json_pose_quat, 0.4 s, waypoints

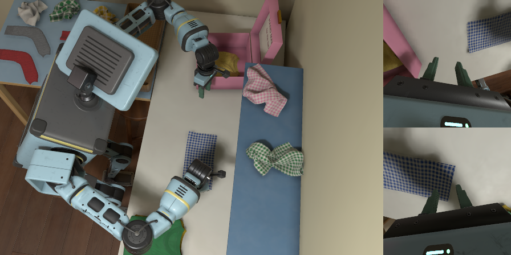R 528 -127 849, 0 14 -99, 41 -90 -13, 42. L 502 247 931, 0 -20 -98, -42 -89 18, 42. Base. Camera 578 -639 2399, -7 43 -90, 99 13 -1
{"right": {"position": [0.528, -0.127, 0.849], "rotation": [0.068, -0.976, -0.208, -0.015], "gripper": 0.042}, "left": {"position": [0.502, 0.247, 0.931], "rotation": [0.097, 0.972, -0.211, 0.023], "gripper": 0.042}, "base": [0.000, 0.000, 0.000]}

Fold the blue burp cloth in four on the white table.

{"right": {"position": [0.513, -0.140, 0.848], "rotation": [0.074, -0.997, -0.001, -0.004], "gripper": 0.045}, "left": {"position": [0.481, 0.283, 0.945], "rotation": [0.102, 0.995, -0.006, 0.004], "gripper": 0.045}}
